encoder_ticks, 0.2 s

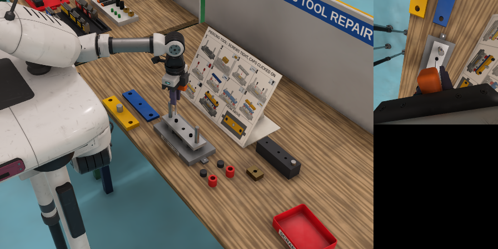R joints -83 107 83 114 72 90 27, 639 174 172, -1 0 -100, 86 52 -1, 21. Torso joints 659. Base. Camera -26 -871 1140, 42 62 -66, 82 -57 -1
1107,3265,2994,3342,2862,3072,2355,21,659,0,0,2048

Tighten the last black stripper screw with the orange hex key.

1105,3292,3013,3339,2841,3043,2031,0,660,0,0,2048
